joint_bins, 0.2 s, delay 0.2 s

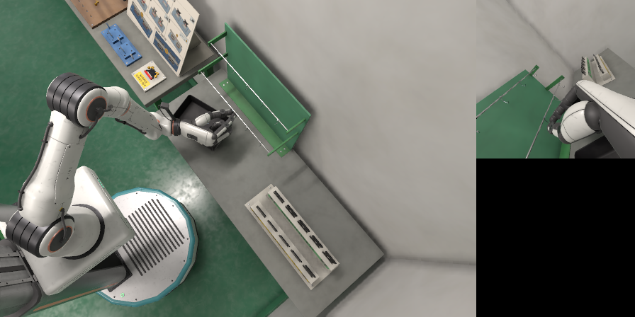R joints -25 54 115 92 -94 103, 702 43 165, 99 -1 -15, -1 -100 0, 0, tips 21 54 176, 23 74 178, 9 62 101, -14 58 90, -31 56 82. Torso joints 578. Base. Camera 434 -340 1186, 18 22 -96, 79 -61 0

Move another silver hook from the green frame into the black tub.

129 129 125 127 130 125 0 128 128 128 128 128 128 128 128 128 128 128 128 128 128 128 128 128 128 128
